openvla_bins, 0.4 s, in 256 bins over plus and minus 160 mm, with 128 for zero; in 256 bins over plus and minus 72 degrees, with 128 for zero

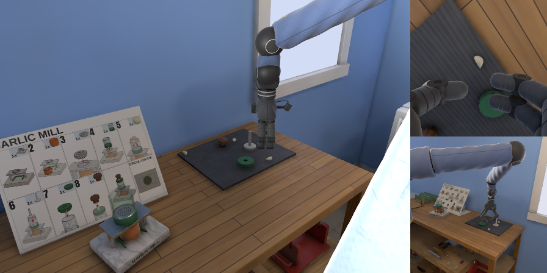R 215 26 1040, 5 89 45, -10 45 -89, 28, tips 0 -26 159, 15 24 160, -15 25 160. Base. Camera 583, -5 -89 -45

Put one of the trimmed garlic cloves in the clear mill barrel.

137 141 133 128 128 128 46 128 128 128 128 128 128 128 128 128 128 128 128
